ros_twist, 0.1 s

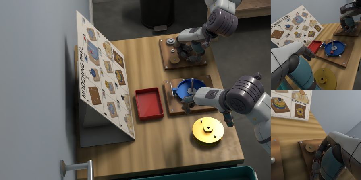R 656 192 22, 2 4 -100, 93 -37 0, 7, tips 24 37 134, 27 74 135, 8 54 93. L 511 511 114, -3 -12 -99, -97 24 0, 119, tips 21 14 152, 30 -129 154, 6 -130 154. Camera 399 1415 1311, 24 -60 -76, -95 -30 -6

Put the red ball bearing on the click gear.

right_twist: {linear: {x: 0.000, y: 0.000, z: 0.000}, angular: {x: 0.00, y: 0.00, z: 0.00}}
right_gripper: {position: 0.002}
right_thumb: {thumb_x: 0.000, thumb_y: 0.000, thumb_z: 0.000}
right_index: {index_x: 0.010, index_y: -0.015, index_z: 0.001}
right_middle: {middle_x: 0.000, middle_y: 0.000, middle_z: 0.000}
left_twist: {linear: {x: 0.000, y: 0.000, z: 0.000}, angular: {x: 0.00, y: 0.00, z: 0.00}}
left_gripper: {position: 0.119}
left_thumb: {thumb_x: 0.000, thumb_y: 0.000, thumb_z: 0.000}
left_index: {index_x: 0.000, index_y: 0.000, index_z: 0.000}
left_middle: {middle_x: 0.000, middle_y: 0.000, middle_z: 0.000}
